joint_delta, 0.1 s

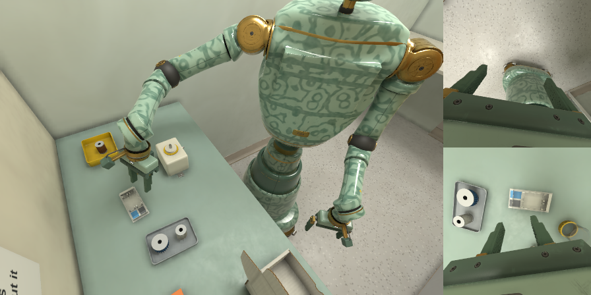R joints 33 61 -27 90 90 -101 -117, 479 -488 953, 20 -7 -98, -33 -94 0, 50. L joints 8 2 -14 85 36 -106 48, 372 175 717, 0 0 -100, 0 -100 0, 110. Torso joints 396. Base. Camera 784 -182 1554, -65 -12 -75, -23 97 5

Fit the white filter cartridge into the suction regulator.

R582423449466516421505500 L500500500500501500500500 B500500500
